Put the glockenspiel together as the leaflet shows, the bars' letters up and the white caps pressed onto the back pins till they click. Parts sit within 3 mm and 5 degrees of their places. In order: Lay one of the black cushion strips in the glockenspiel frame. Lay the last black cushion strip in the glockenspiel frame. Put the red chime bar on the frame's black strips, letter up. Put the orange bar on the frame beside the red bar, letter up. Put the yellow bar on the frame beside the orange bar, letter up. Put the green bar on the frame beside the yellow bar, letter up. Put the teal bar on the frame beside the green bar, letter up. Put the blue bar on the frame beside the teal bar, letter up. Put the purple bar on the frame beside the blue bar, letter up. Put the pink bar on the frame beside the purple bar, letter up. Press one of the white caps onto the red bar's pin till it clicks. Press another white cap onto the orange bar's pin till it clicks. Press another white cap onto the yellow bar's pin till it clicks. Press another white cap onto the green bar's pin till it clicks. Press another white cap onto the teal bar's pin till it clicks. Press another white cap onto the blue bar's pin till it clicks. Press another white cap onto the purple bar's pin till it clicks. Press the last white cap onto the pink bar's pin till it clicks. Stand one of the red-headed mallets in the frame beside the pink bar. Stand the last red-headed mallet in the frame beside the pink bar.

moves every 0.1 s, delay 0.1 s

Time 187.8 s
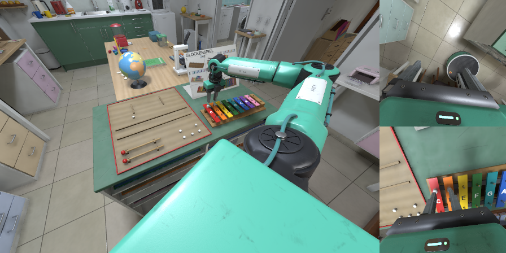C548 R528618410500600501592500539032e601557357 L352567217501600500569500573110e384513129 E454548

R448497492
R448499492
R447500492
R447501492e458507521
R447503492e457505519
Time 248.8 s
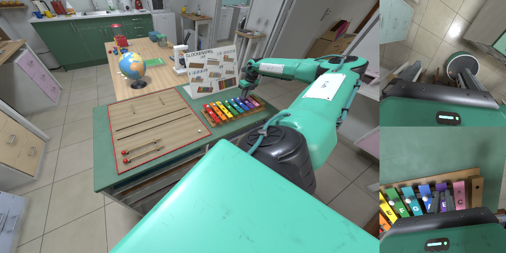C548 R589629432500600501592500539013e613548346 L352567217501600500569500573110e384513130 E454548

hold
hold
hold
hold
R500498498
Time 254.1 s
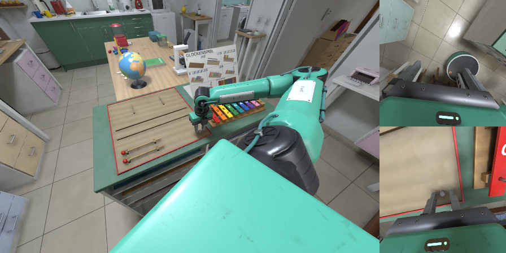C548 R513638368500600501592500540032e603560356 L352567217501600500569500573110e384513129 E454548

R500504499
R501504500
R501504500
R501504499
R500504499
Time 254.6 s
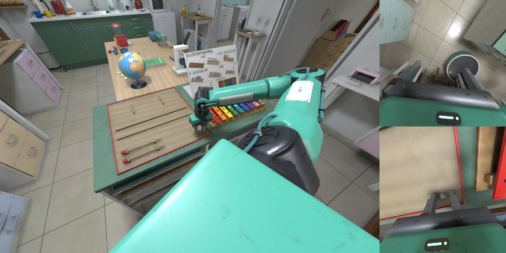C548 R513641368500600501592500540032e602561356 L352567217501600500569500573110e384513129 E454548

R501499499
hold
hold
R500499500
hold
hold
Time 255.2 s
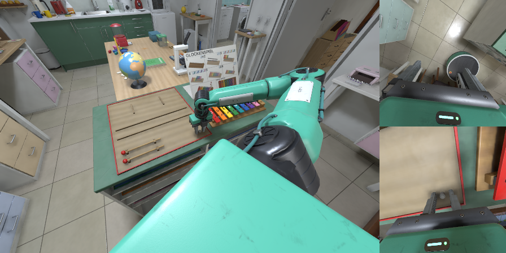C548 R513641368500600501592500540032e602561356 L352567217501600500569500573110e384513129 E454548

R501499499500500500468
hold
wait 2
R500500500
hold
hold
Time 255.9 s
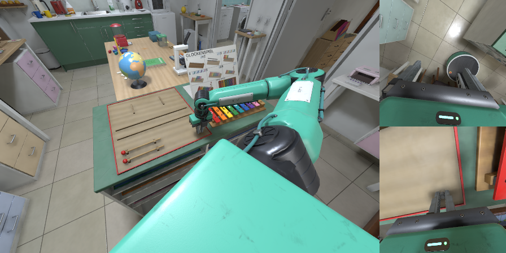C548 R513641368500600501592500540013e602561356 L352567217501600500569500573110e384513129 E454548

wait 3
R501500500
hold
hold
R501488499
R503475501
R510467506
R517465512
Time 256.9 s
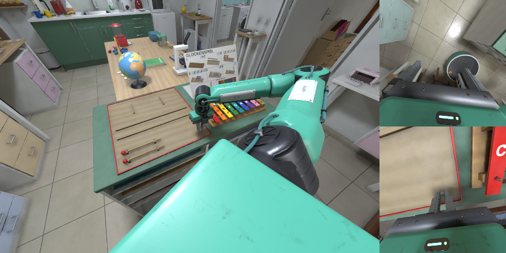C548 R515632370500600501592500540013e605557354 L352567217501600500569500573110e384513129 E454548

R528470521
R536477528
R540480530
R540481530
R541483531
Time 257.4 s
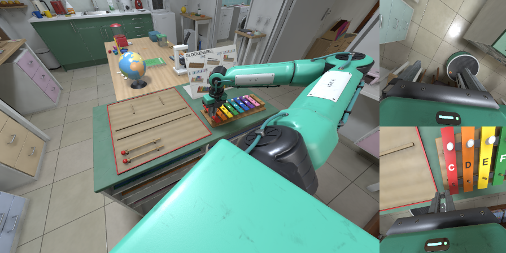C548 R534619384500600500592500540013e615543343 L352567217501600500569500573110e384513129 E454548

R541487531e510489485
R542490532
R542493532
R543497532
R543500532
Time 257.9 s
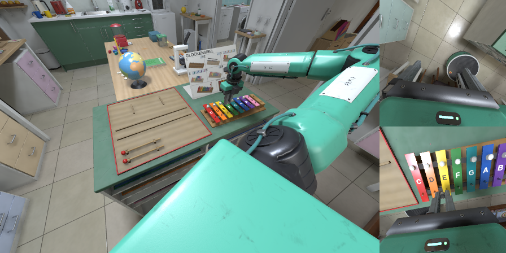C548 R557615402500600500592500540013e619537336 L352567217501600500569500573110e384513129 E454548

R543503533
R543505532
R542506531e497509507
R542505532
R542505532501501499500
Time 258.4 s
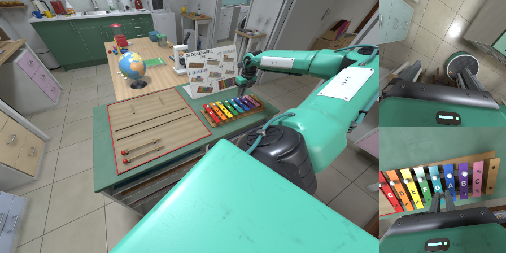C548 R581617421499600500592501540013e618540338 L352567217501600500569500573110e384513129 E454548

R541506531
R537506528
R530507523
R519512514
R509516506
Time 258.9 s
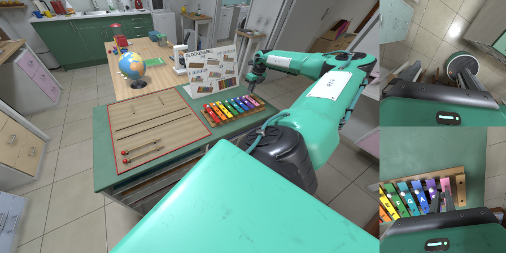C548 R599622434500600500592500539013e613546345 L352567217501600500569500573110e384513129 E454548

R503510502
hold
hold
R499499498
hold
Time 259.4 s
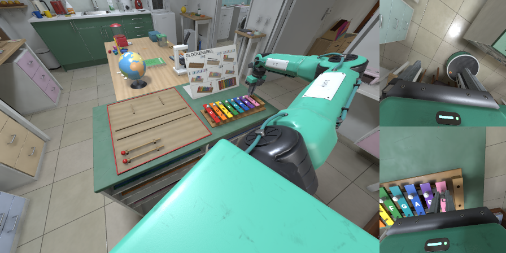C548 R600625435500600501592499539013e613547346 L352567217501600500569500573110e384513129 E454548

R500501499
R499503499
R499505498
R500505498
R500504499
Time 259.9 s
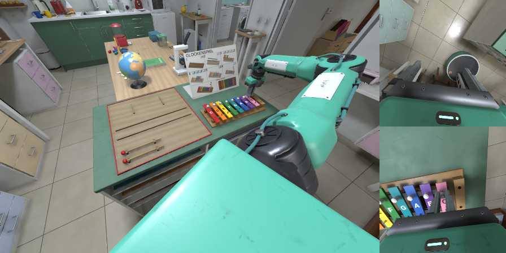C548 R599628435500600501592499539013e612547346 L352567217501600500569500573110e384513129 E454548

R500504499
R500504499
R500504499
R500506499
R500508499500499501500
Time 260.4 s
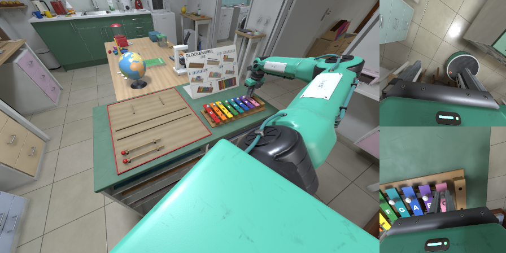C548 R599629436500600501592499539013e612548347 L352567217501600500569500573110e384513130 E454548

R500499500500500500500
R500499499
hold
hold
hold
hold
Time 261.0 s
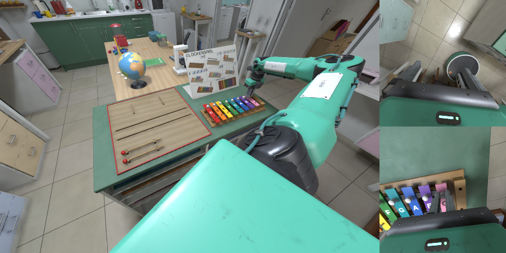C548 R599629435500600501592499539013e612547346 L352567217501600500569500573110e384513129 E454548

R500498499500499501500
R500497499
R500496499500500500500
hold
hold
R500498498
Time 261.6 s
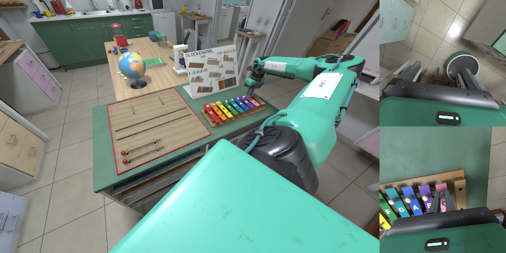C548 R599629435500600500592500540013e612547346 L352567217501600500569500573110e384513129 E454548

hold
hold
hold
R500498499
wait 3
R500498499501500500513
hold
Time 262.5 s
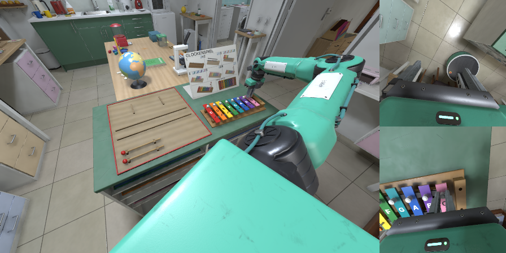C548 R599629435500600501592500540014e612547346 L352567217501600500569500573110e384513129 E454548

R500499498500500500500
hold
R500499499
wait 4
R500498498
hold
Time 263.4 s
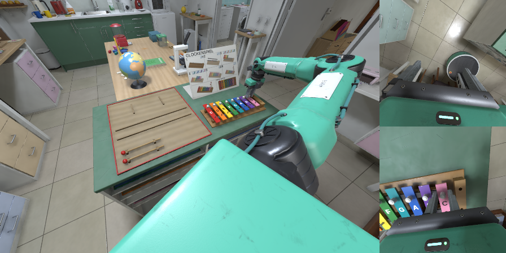C548 R599629435500600501592500540026e612547346 L352567217501600500569500573110e384513129 E454548

hold
R500496499
R499484499
R496473497500499500500
R484474489499495499500
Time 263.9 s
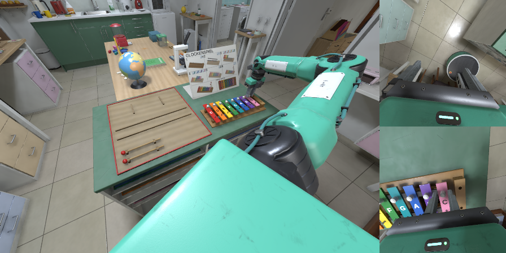C548 R599625435500600501592500540026e613545345 L352567217501600500569500573110e384513129 E454548

R470481481498492498500
R460489475497489497500
R455495472497487497500
R454498471496486498500
R454498471496487498500
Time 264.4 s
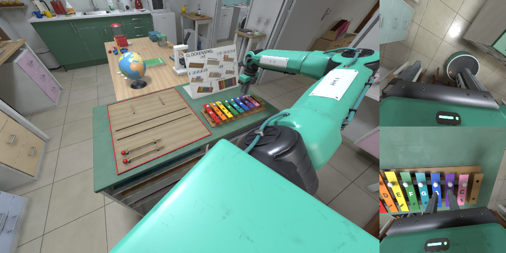C548 R580618423505600497582497557026e615542343 L352567217501600500569500573110e384513129 E454548

R453498471496487498500
R453498471497486497500
R453499471497486497500
R453499472496487498500
R453499472496487498500
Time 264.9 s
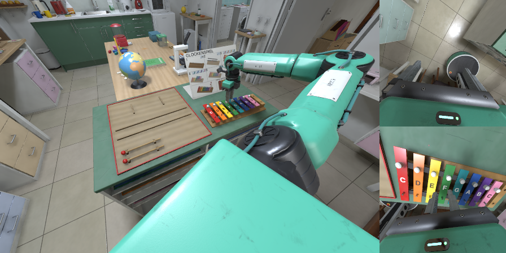C548 R554617408512599493564498576026e611547348 L352567217501600500569500573110e384513129 E454548

R454500472497487497500
R454500471497486497500
R454500472498486497500
R454501472499487496500e470529523
R454502473499487496500e465530523
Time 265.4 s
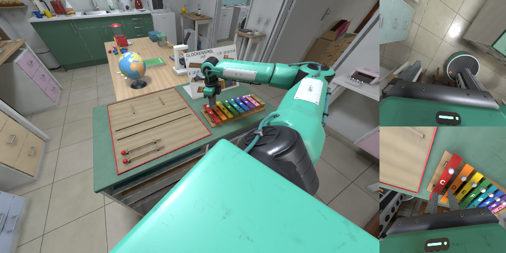C548 R528618393520598493543498590026e599562358 L352567217501600500569500573110e384513129 E454548

R454502473500487496500
R454503473500487496500
R454503473500486496500e452524520
R454503473499486496500e449512520
R454503473499487496500e448503519
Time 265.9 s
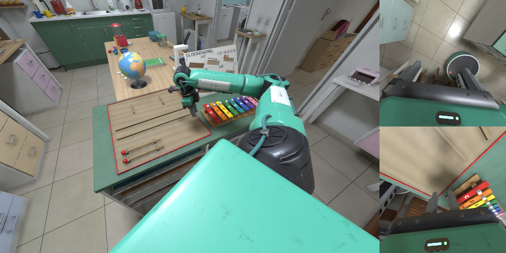C548 R502620378529596499518496598026e575575370 L352567217501600500569500573110e384513129 E454548

R453503473500487496500e445496518
R455503473500487496500e444490515
R454503473500486496500e442485513
R454504473500487496500e438481509
R454503473500487496500e438478505
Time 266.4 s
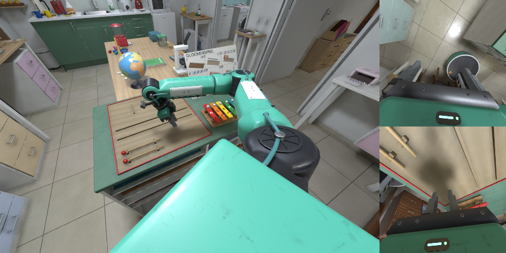C548 R476622364537593507491496600026e543568377 L352567216501600500569500573110e384513129 E454548

R454503474499487497500e437473500
R454503474499487497500e434472494
R454503474500486496500e433471489
R456504475500487496500e436470483
R460504478500488497500e443478480
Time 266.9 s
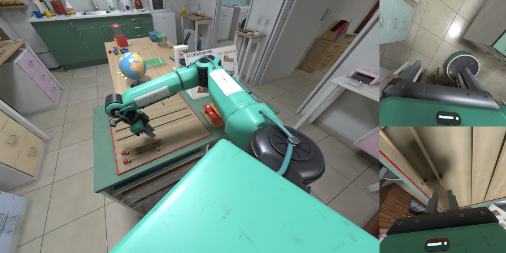C548 R450625349542589517466498594026e507553373 L353567216501600500569500573110e385513129 E454548

R466504481500490498500e455491481
R478511487500493499500
R490516494
R498511499
hold
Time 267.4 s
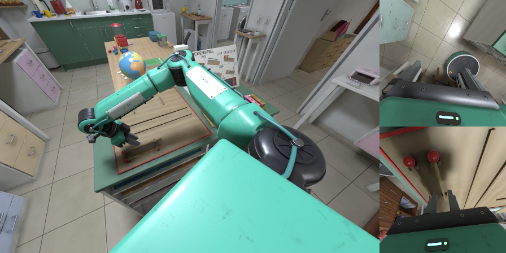C548 R437630342543588523454499589026e494553367 L353567217501600500569500573110e385513129 E454548

hold
R501499499
hold
hold
R502499501
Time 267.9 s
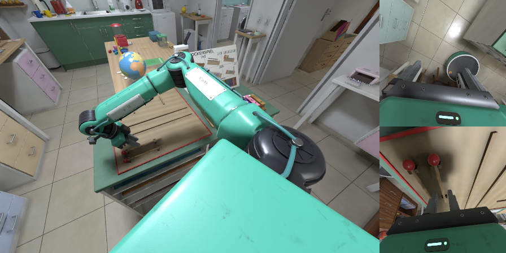C548 R436630342542588523454499589026e493553367 L353567216501600500569500573110e385513129 E454548

R503500501
hold
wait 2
R500500500
R499501498
R498502497
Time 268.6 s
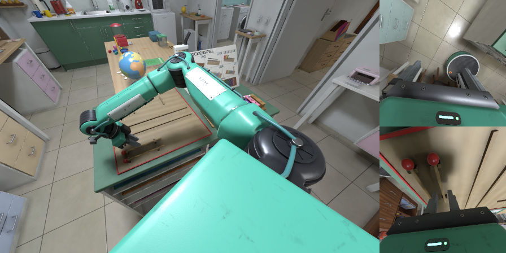C548 R436630342542588523454499589026e493553367 L353567216501600500569500573110e385513129 E454548

R498503497
R499503498
R500504498
R500505499
R500505499
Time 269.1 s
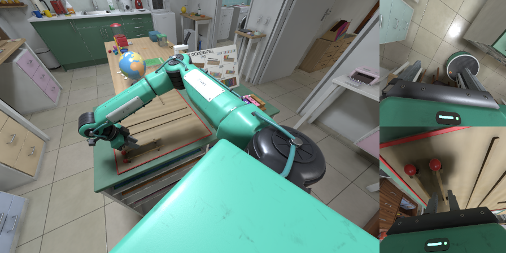C548 R435633341542588522454499589026e492555366 L353567216501600500569500573110e385513129 E454548

R501504500
R501504500
R501505500
R501505500
R502504500
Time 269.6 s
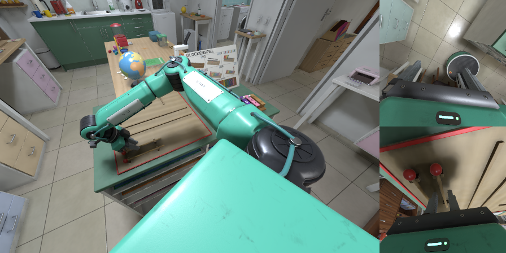C548 R435636341542588523454499589026e491556366 L353567216501600500569500573110e385513129 E454548

R502504500
R502505500
R501505500
R501505500
R501505499
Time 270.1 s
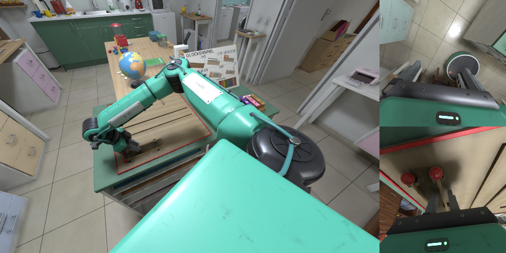C548 R435639341542588522454499589026e491558365 L353567216501600500569500573110e385513129 E454548

R501504500
R501499500
hold
R501499500500500500500
hold
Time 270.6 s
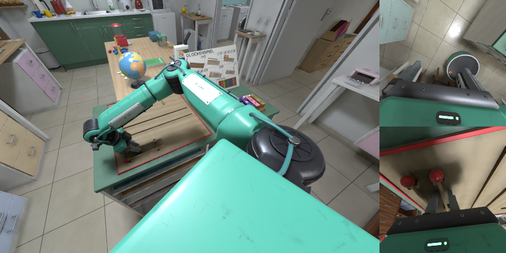C548 R435640341543588522454499589026e491558365 L353567217501600500569500573110e385513129 E454548

hold
hold
R501499500500500500474
hold
hold
hold
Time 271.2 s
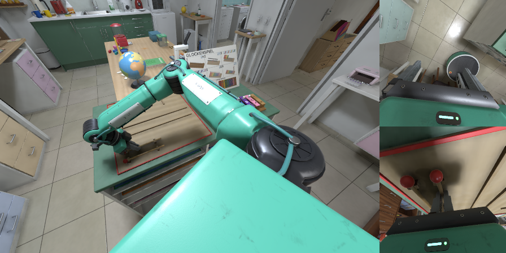C548 R435640341543588523454500589007e490558365 L353567216501600500569500573110e385513129 E454548

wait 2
R501487500
R502473501
R509464504499501502500
R518463509499503504500
R531469516499506507500
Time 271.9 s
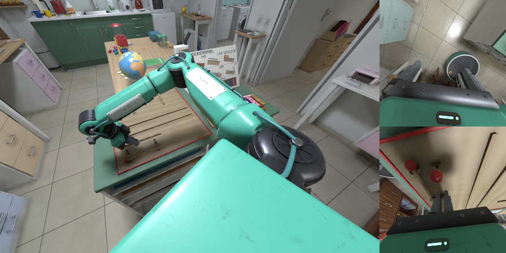C548 R439626343540589521456498590007e498550369 L353567217501600500569499573110e385513129 E454548

R541479521499508510500
R544484524498509511500
R545486524498509511500
R544485523499509511500
R545485523499509511500e573495502
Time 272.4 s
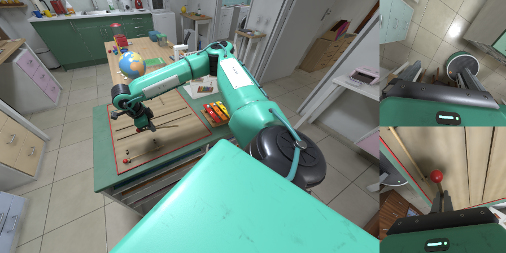C548 R462616355523596514472493596007e536547378 L353567216501600500569499573110e385513129 E454548

R545485524498509511500
R545485525498509512500
R544485525499509512500
R544485524499509511500
R544484524499509511500
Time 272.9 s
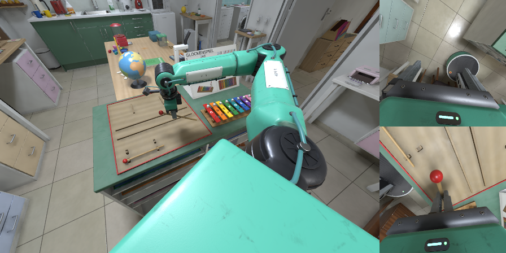C548 R486608369502600509491492599007e577549371 L352566216501600500569500573110e384513129 E454548

R543484524498509511500
R544485524498509511500
R544486525499509511500
R544488525499509511500
R545488525499509512500
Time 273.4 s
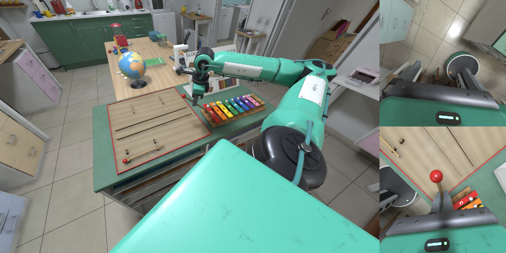C548 R510600383481598507510495599007e609556351 L352566217501600500569500573110e384513129 E454548

R544489524499508512500e535515461
R545490525499509511500e529517464
R545491527501509511500e524516466
R545492527503509511500e520514468
R546493528505510511500e517515469
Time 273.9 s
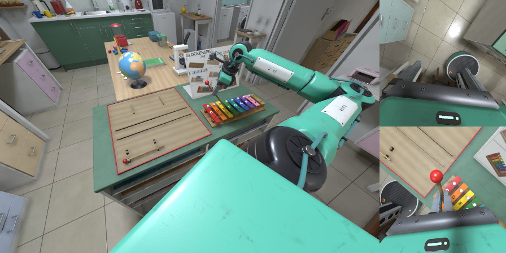C548 R535595398461591512527498596007e624565330 L352567217501600500569500573110e384513129 E454548

R546494527506510510500e514516471
R547495528507510510500e512515472
R546496528507509510500e509515476
R547497528507510510500e506515480
R546498527506510510500e504514484
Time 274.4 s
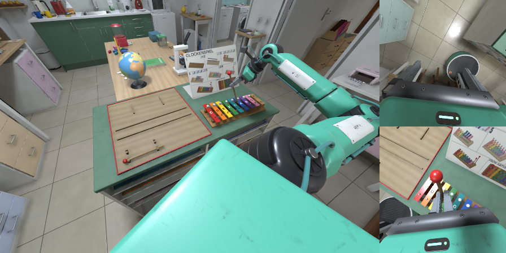C548 R561593413448580531545495589007e630574316 L352567217501600500569500573110e384513129 E454548

R547499528506510511500e502514488
R548499528507510511500e500515491
R548499528507510510500e498514495
R548499528507510510500e497512500
R548499528506509510500e495512504
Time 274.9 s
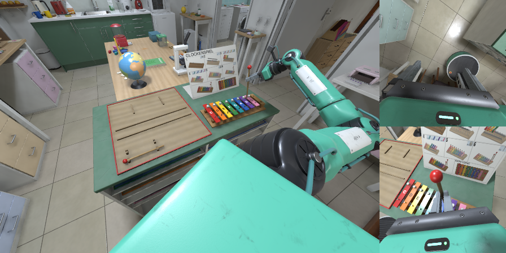C548 R587593429440563550561496579007e630581313 L352567217501600500569500573110e384513129 E454548

R547499527506509510500e494511506
R543499525506509509500e493510509
R536501520505508508500
R522508512503505505500
R510513505502503502500
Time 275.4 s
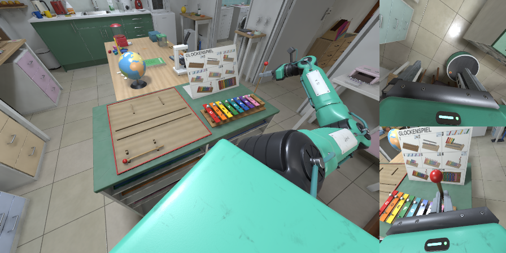C548 R608596441439549563572500569007e626586317 L352567217501600500569500573110e383513129 E454548

R504509501
hold
hold
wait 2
R499498499
R499498498
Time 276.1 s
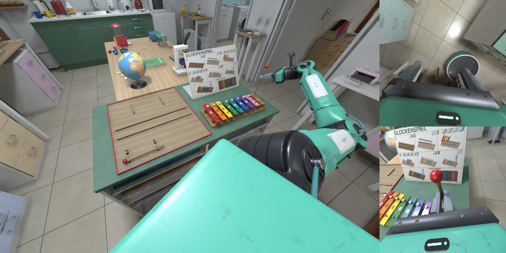C548 R609598442440548564573500568007e626587317 L352567217501600500569500573110e384513129 E454548

R499498498
hold
hold
R499502499
R498505498
R499503498
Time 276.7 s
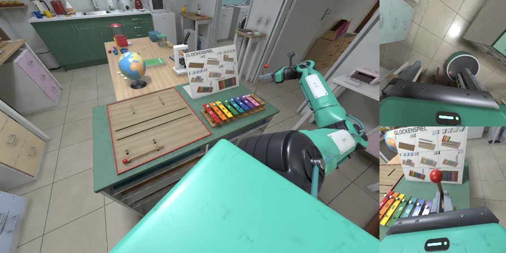C548 R608599442440548564573500568007e626588316 L352567217501600500569500573110e384513129 E454548

hold
hold
R500500499
R501502499
R501503499
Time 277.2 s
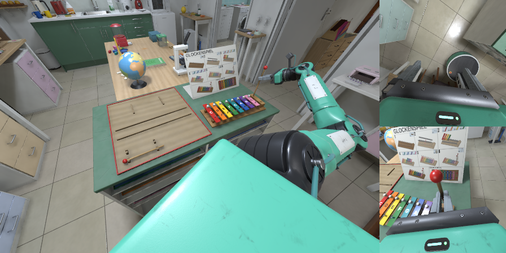C548 R608601442440548564573500568007e626588316 L352567217501600500569500573110e384513129 E454548

R500504499
R500504499
R500504498
R500504499
R500504499
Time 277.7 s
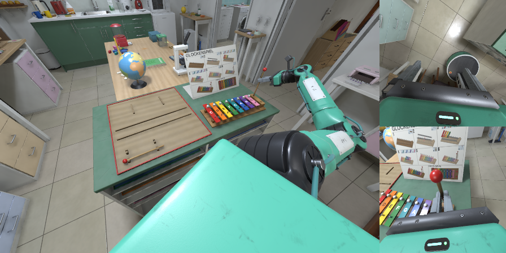C548 R608603442440548564573500568007e626589316 L352567217501600500569500573110e384513129 E454548

R500504499
R500504498e497507501
R500504498e497507501
R500504499e499503500
R501504499e500501500
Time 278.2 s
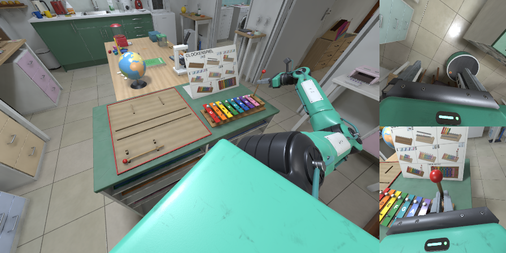C548 R608606442440548564573500568007e625591316 L352567217501600500569500573110e383513129 E454548

R501504499
R500504499
R500504499
R500503498
R500503498
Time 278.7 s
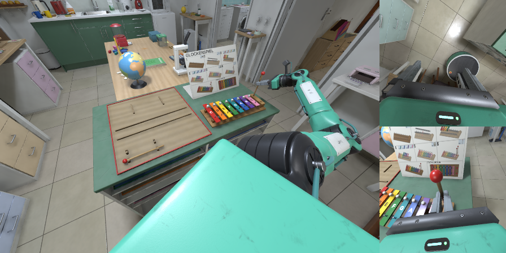C548 R608609442440548564573499568007e625592315 L352567217501600500569500573110e384513129 E454548

R500504499
R500499499
hold
hold
hold
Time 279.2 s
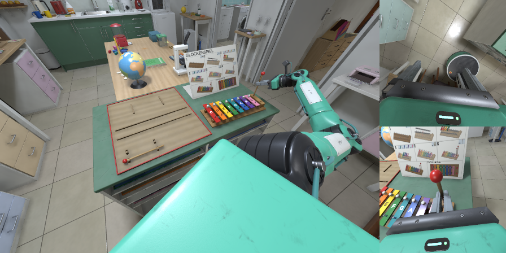C548 R608609442440548564573499568007e625591315 L352567217501600500569500573110e384513130 E454548

hold
hold
R501499499500500500519
hold
hold
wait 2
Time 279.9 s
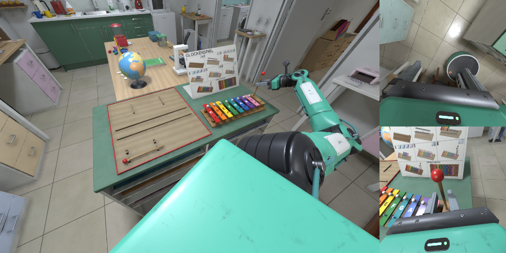C548 R608609442440548564573499568026e625591315 L352567217501600500569500573110e384513129 E454548

hold
hold
hold
hold
hold
